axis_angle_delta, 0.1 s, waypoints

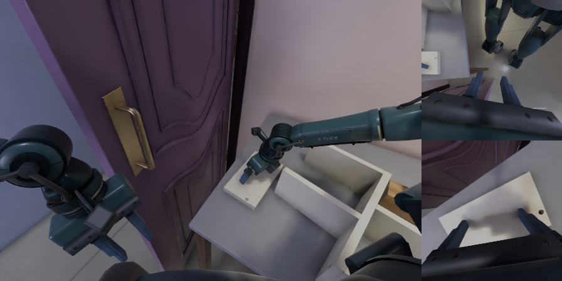R 458 -340 32, 26 8 -96, 28 -96 0, 109. L 284 44 214, -25 -27 -93, -31 93 -19, 40. Base. Head -22 42. Camera 106 -31 579, 69 -28 -67, -37 -93 0

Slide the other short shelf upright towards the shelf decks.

right position: -2.1 3.2 -0.9; rotation: 0.07 0.05 -1.00 0.9; gripper: 11.0
left position: 0.1 0.0 0.0
base: 0.0 0.0 0.0
head: 0.1 -0.5
